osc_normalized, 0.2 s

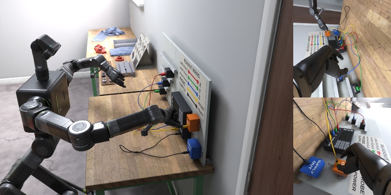R 702 -165 195, 79 16 -60, -21 98 0, 12, tips 15 28 124, 15 66 125, 7 43 70, -10 41 64, -22 40 57. L 376 329 191, 67 24 -70, -34 94 0, 20, tips 15 -22 124, 15 -71 125, 7 -44 74, -10 -41 66, -21 -39 60. Base. Camera 598 -1306 908, -4 89 -44, 100 3 -3

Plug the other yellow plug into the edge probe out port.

[-0.236, -0.070, 0.108, -0.002, 0.019, -0.043, 0.68, 0.004, -0.029, 0.001, 0.000, 0.019, 0.000, 0.000, 0.000, 0.009, 0.000, -0.001, 0.007, -0.002, 0.000, 0.010, -0.003, -0.003, 0.002, 0.000, 0.000, 0.000, 0.59, 0.000, 0.000, 0.000, 0.000, 0.000, 0.000, 0.000, 0.000, 0.000, 0.000, 0.000, 0.000, 0.000, 0.000, 0.000, 0.000, 0.000, 0.000]
